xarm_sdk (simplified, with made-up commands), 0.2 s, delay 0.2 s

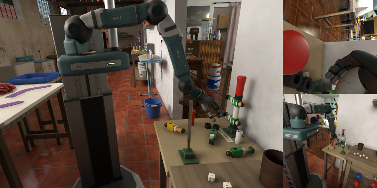R 311 588 67, 59 19 -79, -31 95 0, 42, tips 15 19 124, 21 75 126, 4 75 125. Base. Camera 856 -30 467, -88 34 -33, 37 93 -4
arm.set_servo_cartesian([311.2, 588.1, 67.5, -179.7, 38.0, -162.1])
arm.set_gripper_position(369)
arm.move_thumb(15.2, 18.6, 124.3)
arm.move_index(21.1, 75.0, 125.6)
arm.move_middle(4.2, 75.5, 125.3)
base.move(0.0, 0.0, 0.0)

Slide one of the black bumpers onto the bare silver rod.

arm.set_servo_cartesian([310.7, 587.9, 34.6, -180.5, 38.2, -162.6])
arm.set_gripper_position(373)
arm.move_thumb(15.2, 17.8, 124.4)
arm.move_index(21.0, 75.2, 125.6)
arm.move_middle(4.1, 75.4, 124.9)
